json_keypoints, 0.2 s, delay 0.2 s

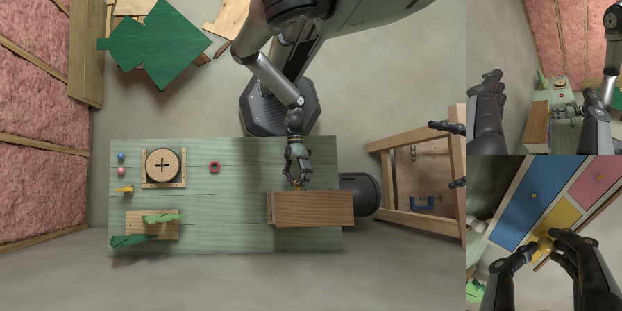R 495 -215 148, 97 -23 1, 16 67 73, 24, tips 0 -19 144, 23 15 146, 0 22 147, -23 15 145. L 497 54 558, -13 -99 -7, -94 14 -32, 126, tips 0 76 145, 23 -74 147, 0 -74 147, -23 -74 147. Base. Camera 441 -456 1190, -10 3 -99, 25 97 0
{"right": {"points": [378.5, -187.1, 147.0, 491.7, -229.8, 131.8, 498.6, -200.6, 163.5], "thumb": [0.0, -19.2, 144.0], "index": [23.0, 15.3, 145.6], "middle": [0.0, 22.2, 146.8], "ring": [-23.0, 15.1, 145.5]}, "left": {"points": [512.6, 172.4, 566.7, 429.0, 64.0, 535.1, 566.0, 43.3, 581.4], "thumb": [0.0, 75.7, 144.9], "index": [23.0, -74.1, 146.5], "middle": [0.0, -74.1, 146.5], "ring": [-23.0, -74.1, 146.5]}, "base": [0.0, 0.0, 0.000]}

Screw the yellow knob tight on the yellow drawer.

{"right": {"points": [379.1, -185.1, 147.5, 496.5, -210.7, 133.9, 495.1, -215.6, 162.5], "thumb": [0.0, -11.5, 141.9], "index": [23.0, 14.2, 145.6], "middle": [0.0, 14.2, 144.8], "ring": [-23.0, 13.8, 145.4]}, "left": {"points": [512.7, 172.9, 566.8, 429.1, 64.5, 535.1, 566.1, 43.7, 581.5]}, "base": [0.1, 0.1, 0.000]}
